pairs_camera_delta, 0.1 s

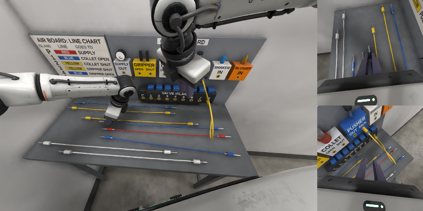R 98 -50 384, 31 37 88, 59 65 -48, 24. L -252 76 542, -53 56 64, 5 -73 68, 13. Base. Head -13 47. Camera 484, 0 -68 -73

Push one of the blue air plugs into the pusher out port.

R: position x=-2 y=+24 z=+25 rotation rx=+0.0 ry=+6.2 rz=+5.9 | L: position x=-34 y=-15 z=-10 rotation rx=+0.6 ry=-0.1 rz=+0.0 grip=-13 | base forward=+0 left=+0 turn_left=+0.0
